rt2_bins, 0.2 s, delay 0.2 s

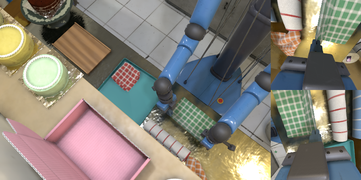R 585 -31 913, 10 37 -92, 99 0 11, 2. L 583 193 910, 11 0 -99, -99 0 -11, 2. Base. Camera 864 76 2078, -20 -26 -94, -68 73 -5

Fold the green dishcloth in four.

0 121 127 118 127 123 128 251 121 128 118 129 123 128 249 128 128 128
